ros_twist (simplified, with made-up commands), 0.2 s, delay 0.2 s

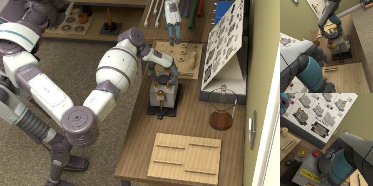R 671 -56 982, 3 1 -100, 100 -1 3, 48, tips 22 23 153, 30 93 154, 6 90 154. L 672 185 1030, 0 1 -100, -41 91 1, 64, tips 21 -16 153, 34 -100 155, 9 -100 155. Base. Camera 934 -1412 2238, -19 69 -70, 98 20 -7

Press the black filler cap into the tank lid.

right_twist: {linear: {x: 0.000, y: 0.000, z: 0.000}, angular: {x: 0.00, y: 0.00, z: 0.00}}
right_gripper: {position: 0.033}
right_thumb: {thumb_x: 0.000, thumb_y: 0.000, thumb_z: 0.000}
right_index: {index_x: 0.000, index_y: 0.000, index_z: 0.000}
right_middle: {middle_x: 0.000, middle_y: 0.000, middle_z: 0.000}
left_twist: {linear: {x: 0.000, y: 0.000, z: 0.000}, angular: {x: 0.00, y: 0.00, z: 0.00}}
left_gripper: {position: 0.064}
left_thumb: {thumb_x: 0.000, thumb_y: 0.000, thumb_z: 0.000}
left_index: {index_x: 0.000, index_y: 0.000, index_z: 0.000}
left_middle: {middle_x: 0.000, middle_y: 0.000, middle_z: 0.000}
cmd_vel: {linear: {x: 0.000, y: 0.000}, angular: {z: 0.00}}
